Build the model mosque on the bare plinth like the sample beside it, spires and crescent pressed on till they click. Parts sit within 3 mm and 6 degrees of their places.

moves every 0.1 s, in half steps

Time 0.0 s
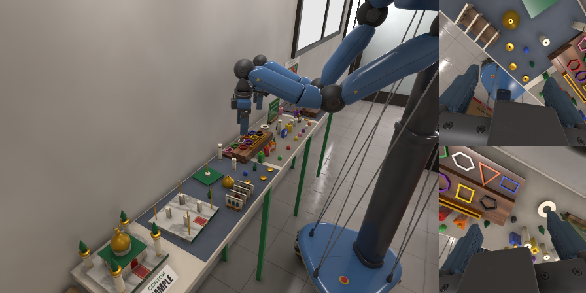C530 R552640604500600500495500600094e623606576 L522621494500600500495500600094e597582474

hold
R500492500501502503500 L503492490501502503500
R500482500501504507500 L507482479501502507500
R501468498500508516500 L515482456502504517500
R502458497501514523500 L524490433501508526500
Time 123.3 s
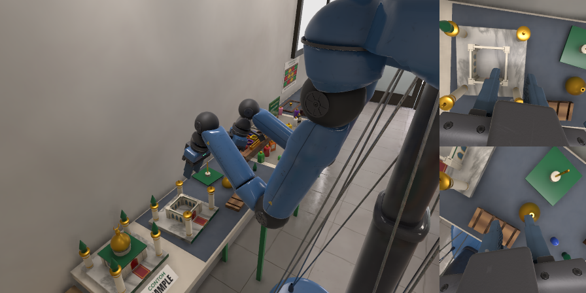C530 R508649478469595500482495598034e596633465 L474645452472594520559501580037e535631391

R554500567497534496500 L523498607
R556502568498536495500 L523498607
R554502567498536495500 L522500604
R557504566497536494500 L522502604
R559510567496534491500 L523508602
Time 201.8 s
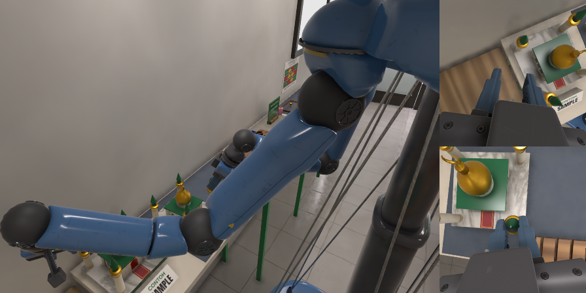C530 R492655448453587514529500596019e593633454 L404639364480587546592501539034e490611353

hold
R499508502
R499510502
R498514503
R496516503
R496520503
R495522504
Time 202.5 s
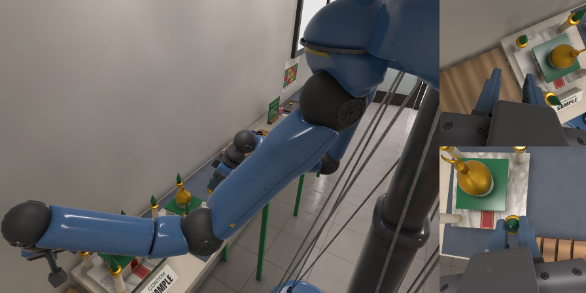C530 R492656448452586514529500596019e593633454 L405639364480587546592501539034e490611353

R493524505
R493526505
hold
hold
R495518504
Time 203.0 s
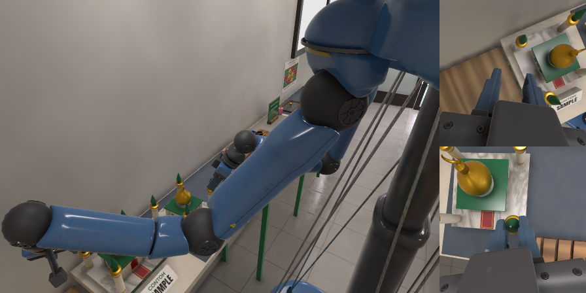C530 R492656448451586514529500596019e593633454 L405639363480587546592501539034e490611353

R498508503
R498504503
R499500502
R499498502
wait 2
R498498503500500500515
hold
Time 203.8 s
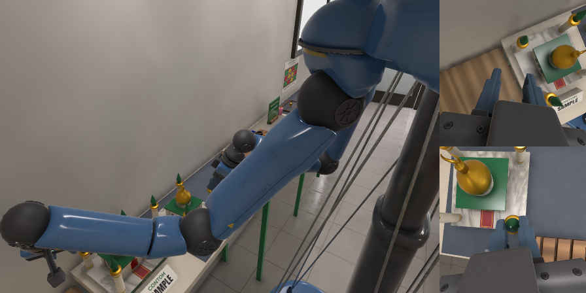C530 R492656448453587514528500596019e593633454 L404639364480587546592501539034e490611353

hold
hold
hold
hold
R501496498
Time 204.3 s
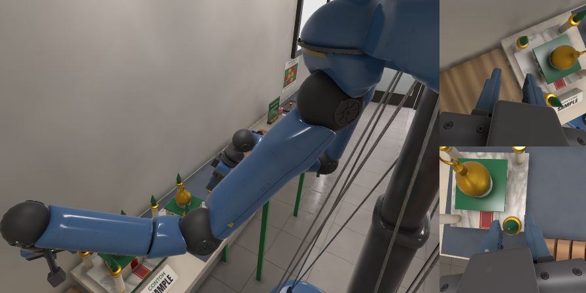C530 R492655448453587514529500596034e593633454 L404639364480587546592500539034e490611353

R501484498
R500466500
R503440504
R507426513
R520442539
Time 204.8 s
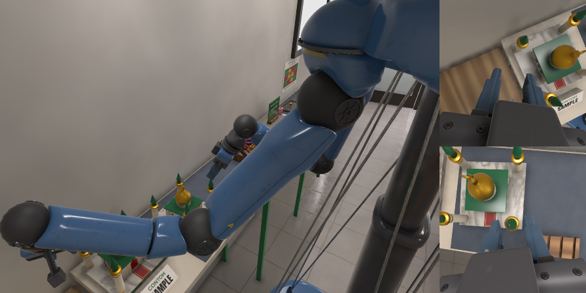C530 R493642450453587514528500596034e589632453 L404639364480587546592500539034e490611353

R534470567
R542490581
R541496578503500499500
R533500564
R526502549
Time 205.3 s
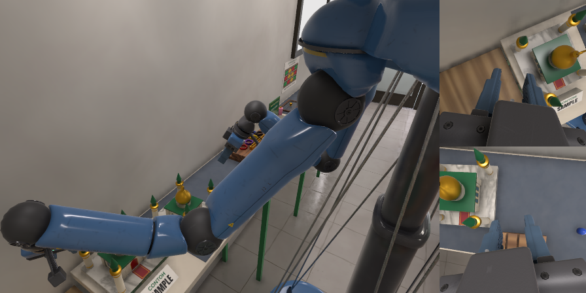C530 R503639470453587514528499596034e596633457 L404639364480587546592501539034e490611353

R516500532
R510500519
R506500510
hold
hold
hold
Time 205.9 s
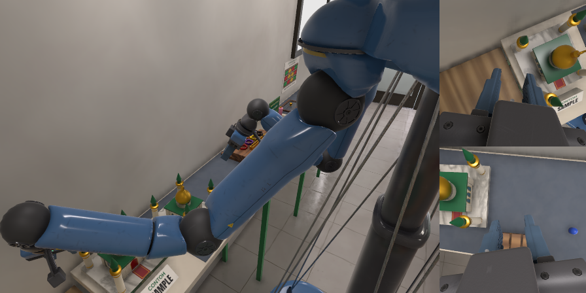C530 R505639474453587515528499596034e598634458 L404639364480587546592501539034e490611353

hold
hold
R498498499
hold
hold
hold
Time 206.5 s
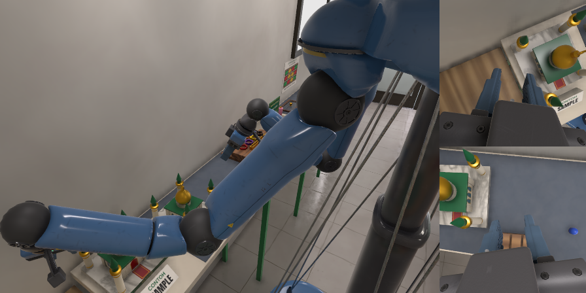C530 R505639474453587515529499596034e598634458 L404639364480587546592500539034e490611353

hold
hold
hold
hold
hold
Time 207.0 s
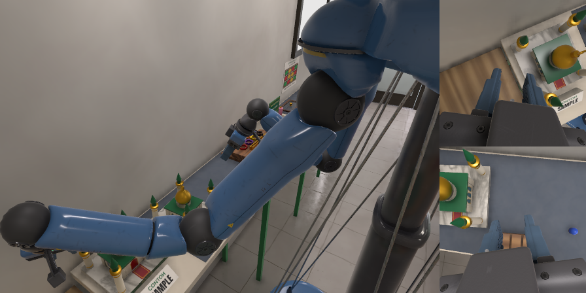C530 R505639474453587515529499596034e598634458 L404639364480587546592500539034e490611353

done
